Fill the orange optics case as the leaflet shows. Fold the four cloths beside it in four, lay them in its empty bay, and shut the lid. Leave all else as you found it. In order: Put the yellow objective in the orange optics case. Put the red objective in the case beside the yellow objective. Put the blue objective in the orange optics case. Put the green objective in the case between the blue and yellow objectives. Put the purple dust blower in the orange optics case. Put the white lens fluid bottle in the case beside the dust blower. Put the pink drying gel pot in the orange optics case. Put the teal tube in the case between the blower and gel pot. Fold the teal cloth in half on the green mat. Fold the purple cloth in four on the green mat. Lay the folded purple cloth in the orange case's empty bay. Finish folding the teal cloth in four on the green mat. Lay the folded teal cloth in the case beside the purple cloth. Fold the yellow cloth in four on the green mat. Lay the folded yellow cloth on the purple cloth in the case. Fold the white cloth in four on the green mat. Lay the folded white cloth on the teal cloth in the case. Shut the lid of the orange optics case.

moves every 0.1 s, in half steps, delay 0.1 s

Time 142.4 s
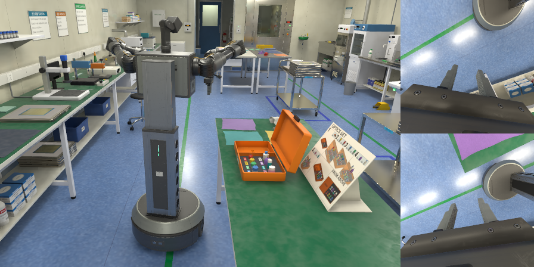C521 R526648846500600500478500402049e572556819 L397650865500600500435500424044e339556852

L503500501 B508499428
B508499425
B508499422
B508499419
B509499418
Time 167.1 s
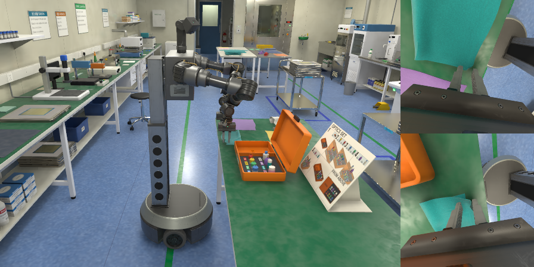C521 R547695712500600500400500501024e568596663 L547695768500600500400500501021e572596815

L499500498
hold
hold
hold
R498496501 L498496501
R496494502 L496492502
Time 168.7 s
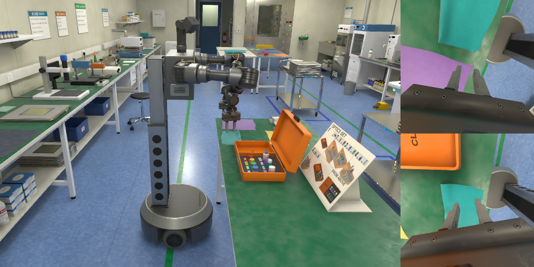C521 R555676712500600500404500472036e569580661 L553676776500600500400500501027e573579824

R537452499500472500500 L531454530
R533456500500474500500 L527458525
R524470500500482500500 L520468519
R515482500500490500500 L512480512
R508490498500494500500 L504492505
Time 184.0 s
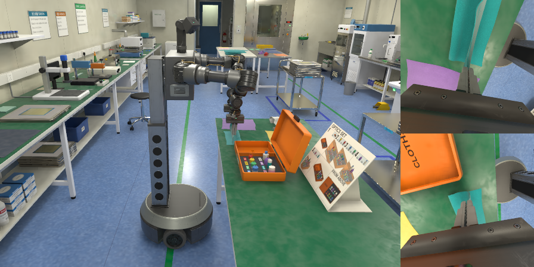C521 R559680708500600500400500501002e566582654 L560680765500600500400500501001e573582817

hold
hold
R502498499 L501498502
R506494499 L505494502
R514486498e502480504 L514486502
R523480496 L521480503
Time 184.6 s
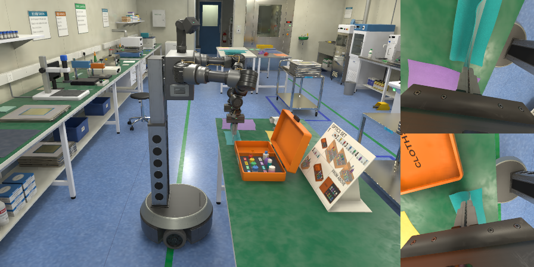C521 R560679708500600501400500501002e566581654 L561679765500600499400500501001e573581818

R528476498 L526476504
R531474497 L528474503
R531474497 L528474503
R531472497 L528474503
R530474497 L528474505
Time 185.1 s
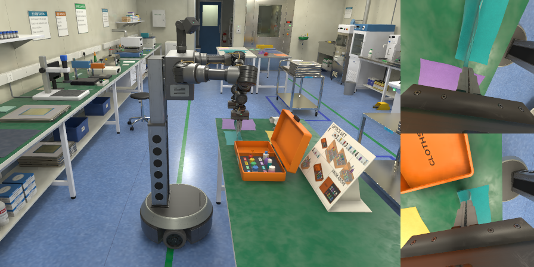C521 R567673707500600501400500501002e566575654 L567673765500600499400500501001e573576819

R531476497 L530474504
R534480498 L532480503
R539486498 L536488501
R541496499 L540498501
R539506500 L540506501
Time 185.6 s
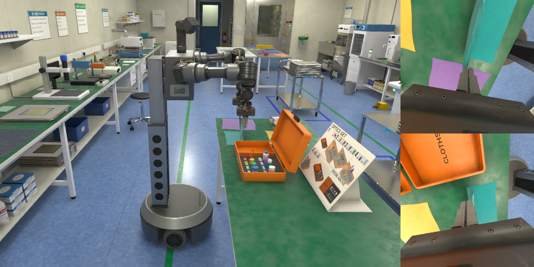C521 R576667707500600500400500501002e565570654 L576667766500600500400500501001e573571821

R537516499 L536516501
R534522498 L534522502e500508487
R529526500 L529524502
R524524500 L524524500
R517520499 L516520501
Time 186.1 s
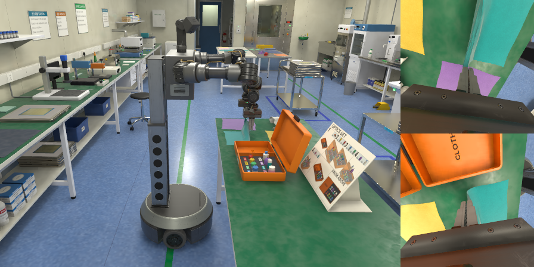C521 R586671707500600500400500501002e567573656 L585671766500600500400500501001e573573819

R511512499 L512512501
R504506498
L500502500
hold
hold
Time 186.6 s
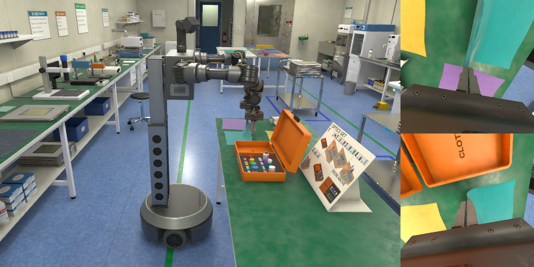C521 R589674707500600500400500501002e567575658 L588674766500600500400500501001e573575818

hold
hold
R496498500 L495500502
R489498501 L490498502
R482496499 L481496502
R473494499 L475494503
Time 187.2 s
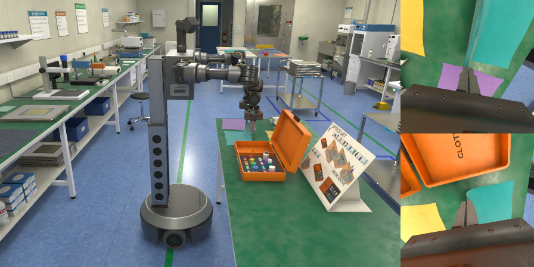C521 R587674707500600500400500501002e567575657 L587674766500600500400500501001e573575818

R469494499e497488493 L469494503
R465496501 L466496502
R465500501 L464500503
R465506501 L466506502
R468516497 L468514502
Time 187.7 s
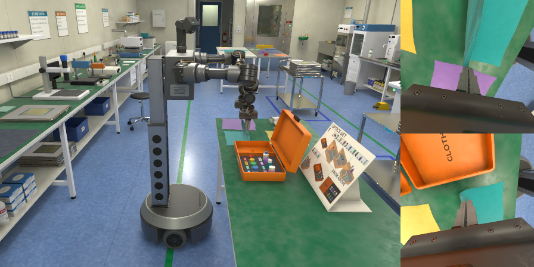C521 R579673707500600500400500501002e567574655 L578673766500600500400500501001e573575820

R471520498 L470520503
R471522500 L472524502
R471524500 L472524502
R473526499 L472524502
R473524499 L472524502
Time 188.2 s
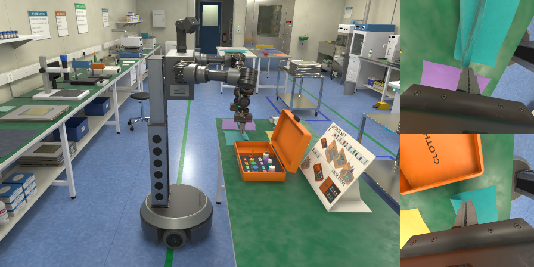C521 R571679707500600500400500501002e566578654 L570678766500600500400500501001e573579820

R473524499 L474524501
R473524499 L474524501
R473524499 L472524502
R471524500 L472524502
R471524500 L472524502
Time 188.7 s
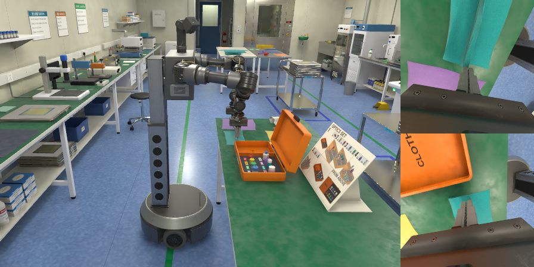C521 R564685707500600500400500501002e566584654 L563685766500600500400500501001e573585818

R471524500 L472524502
R473522499 L472522502
R473522499e501518506 L472522502
R471522498e502514508 L470522503
R471520500e500520509 L470522503
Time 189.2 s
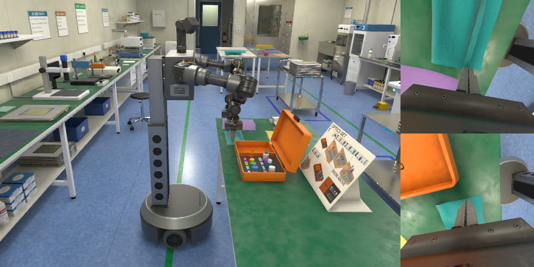C521 R557691707500600500400500501002e566590655 L556691766500600500400500501001e573591817

R471518500e499520507 L471520500
R473516499 L474516501
R479510498 L481510502
R487508500 L487508501
L494504501
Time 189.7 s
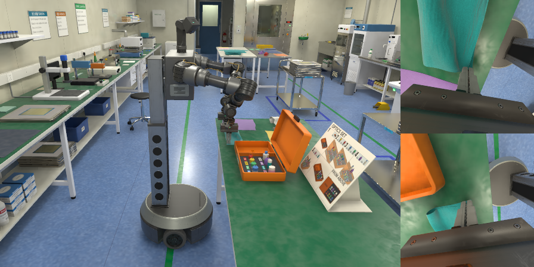C521 R550695707500600501400500501002e566594656 L550695766500600500400500501001e572595815

R497502499
hold
hold
hold
R497500497498500501511 L498500501500500500512
R495500494498500501518 L495498502500500500519
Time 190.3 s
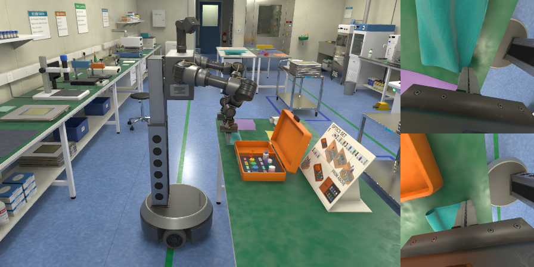C521 R550695707500600500400500501002e566595656 L549695766500600500400500501001e572596815

R491498495500500500500 L494496501
R489496496 L493494499
hold
hold
hold
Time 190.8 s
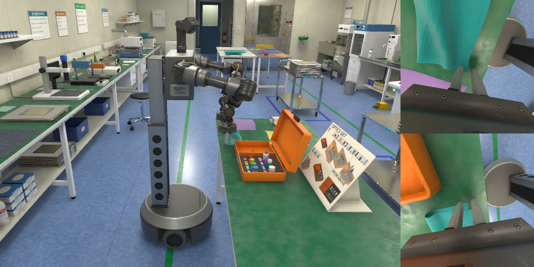C521 R548694706500600500400500501020e565595656 L548694767500600500400500501020e572596814

R498496501 L500496500
R496490502 L498490501
R494482501 L496480500
R494474501 L495472502
R502464504500494500500 L500462513
R511456510500486500505 L512452527500500500504e507452530
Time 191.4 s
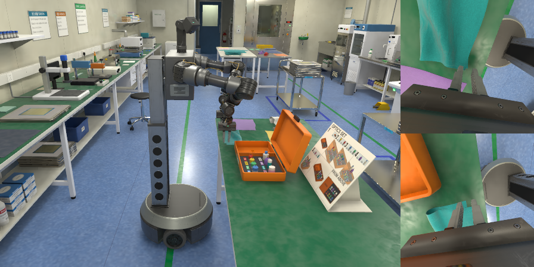C521 R547691706500600500400500501020e566592656 L547690767500600500400500501020e572593814

R523450516500478500500 L525442546e505440550
R531448519500472500508 L534436559501500502503e503434569
R533448520500470500500 L538432564
R533448520500470500500 L537434562
R534448517500470500500 L537434562
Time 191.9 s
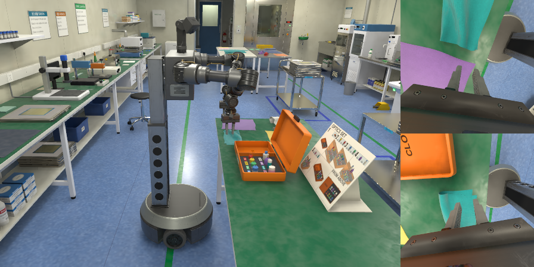C521 R553678710500600500402500480028e568580658 L554675779500600500400500501026e573577829

R535448519500470500505 L537434562502500499505
R532452518500472500500 L534438559
R527456516500474500500e500454513 L531444554500500500500
R521468512500482500500e499464512 L525458539
R512480508500490500500e499482507 L514474522
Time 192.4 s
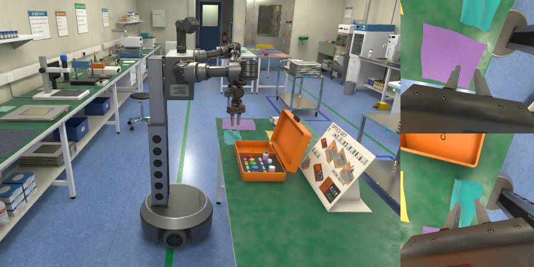C521 R562665715500600500411500455033e568568661 L563658795500600500400500501031e567562849

R507490501 L507488510
R504498498500498500500
hold
hold
R498502501500496500500 L502500510
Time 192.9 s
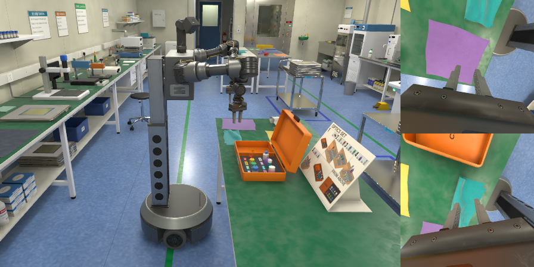C521 R563662715500600500413500450033e568565662 L565655798500600500400500501031e565560853

R497506499500492500503 L508498523
R498512495500482500500 L515496542
R498518495500474500500 L522494558
R498522495500470500500 L526494572e467494563
R497524493500468500500 L529494577e464490561
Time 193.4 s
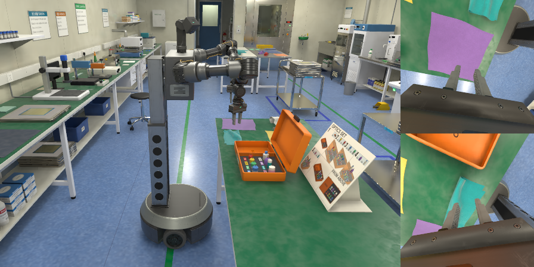C521 R563664715500600500418500442036e568567661 L567654804500600500400500501031e562560861

R495526494500466500500 L527492573e464492556
R495526494500466500500 L523492564e468500550
R497526493499466498500 L517494547
R496526491500466500500 L511498530
R496524491500466500500 L507500515
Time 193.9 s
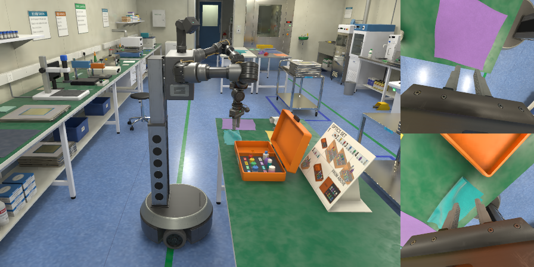C521 R562672713500600500442500418036e568573661 L575652824500600500400500501031e553559875

R498524490500466500503
R497526493500466500500
R497524493502466499500
R495524494502468499500
R497524493500468500500e503510501
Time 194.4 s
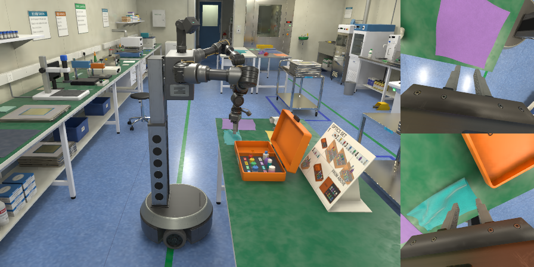C521 R561678711500600500471500404039e568578659 L576652826500600500400500501031e552559876

R498522495500466500500e502510504 Le500500500
R498524496500468500500
R498538495500478500500
R498550495
R498552496500498500500
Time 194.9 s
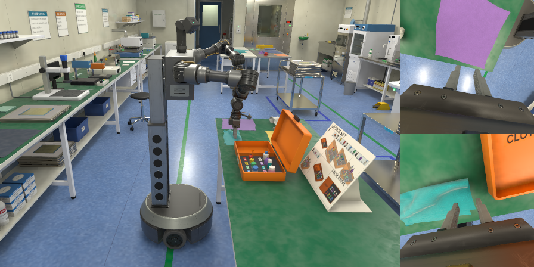C521 R561686709500600500498500400039e568583659 L575652826500600500400500501031e552559876

R499546498
R498532501
R498520501
R500510500
R500506500
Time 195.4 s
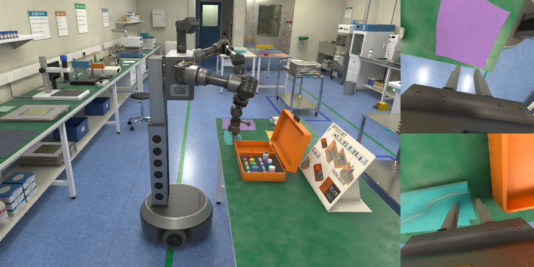C521 R560696709500600500499500400039e567592659 L575652825500600500400500501031e552559876

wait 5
L502500499
hold
hold
hold
R500504500500500500497
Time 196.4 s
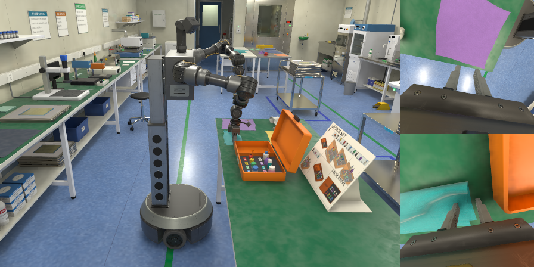C521 R560697709500600500499500400039e567592659 L576652825500600500400500501031e553559876

R501504502500500500492
hold
R500504500497500499496
R499504503
R499504503498500501495
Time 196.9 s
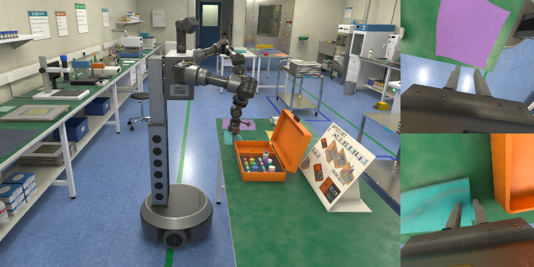C521 R560697710500600500499500400027e567592660 L576652825500600500400500501031e553559876

hold
R500504500500500500495
hold
R500504500500500500495
R499504503
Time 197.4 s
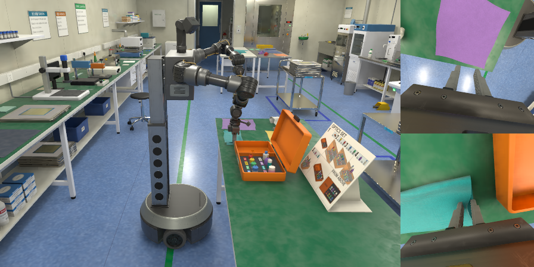C521 R560697711500600500499500400013e568592660 L576652825500600500400500501031e553559876

R499504503498500501497
hold
R500504500500500500497
R499504503
R499504503500500500503
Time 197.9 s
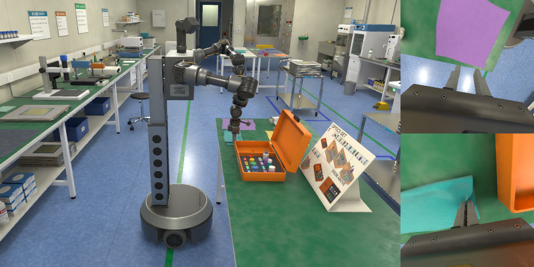C521 R560697711500600500500500400004e568592661 L576652826500600500400500501031e553559876

hold
hold
R500504500500502500495
hold
R499504503
hold
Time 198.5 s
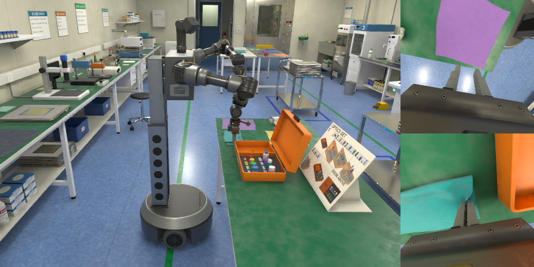C521 R560697711500600500499500400003e568592661 L576652825500600500400500501031e553559876

hold
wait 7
R500504500500500500510
R499502498500500500520
R498498496
R500492496501500502525
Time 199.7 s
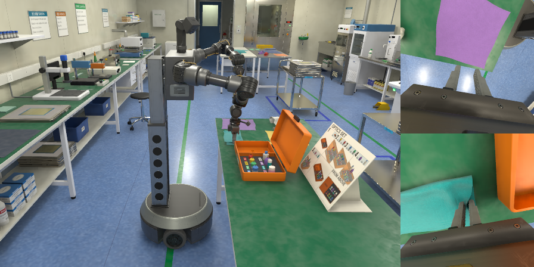C521 R560697711500600500499500400017e568592662 L576652825500600500400500501031e553559876

R499480494
R495470494500500500507
R484476494504500500500
R477488493509500500500e489494470
R477504493509500500500e489504470
